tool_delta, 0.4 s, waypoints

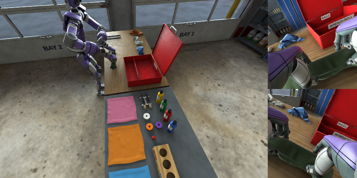R -257 816 1121, -4 98 21, 98 0 17, 11, tips 17 29 122, 17 65 124, 6 45 62, -10 43 55. L -277 816 1228, 4 97 -22, -98 0 -18, 13, tips 16 -27 123, 16 -65 124, 6 -45 62, -10 -43 55. Base. Camera 1734, -1 76 64, 100 2 0

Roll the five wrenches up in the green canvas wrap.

R499485508500500500489t501510497i501490497m500500501r500500500 L498515508500500500487t501487496i501511497m500500500r500501501 B500500500
